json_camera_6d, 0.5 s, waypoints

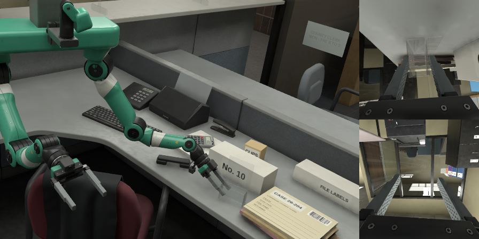R -246 212 1191, 61 55 -57, 78 -30 55, 80. L 192 296 1866, 63 77 -8, 51 -33 80, 43. Base. Camera 1111, 12 -89 -44
{"right": {"position": [-0.246, 0.212, 1.191], "rotation": [-0.129, 0.781, 0.611, 0.778, -0.302, 0.550], "gripper": 0.080}, "left": {"position": [0.192, 0.296, 1.866], "rotation": [-0.590, 0.541, 0.600, 0.509, -0.327, 0.796], "gripper": 0.043}, "base": [0.000, 0.000, 0.000]}

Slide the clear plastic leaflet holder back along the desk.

{"right": {"position": [-0.247, 0.212, 1.191], "rotation": [-0.129, 0.781, 0.612, 0.779, -0.302, 0.550], "gripper": 0.080}, "left": {"position": [0.165, 0.276, 1.900], "rotation": [-0.526, 0.505, 0.685, 0.669, -0.251, 0.699], "gripper": 0.040}, "base": [0.000, 0.000, 0.000]}
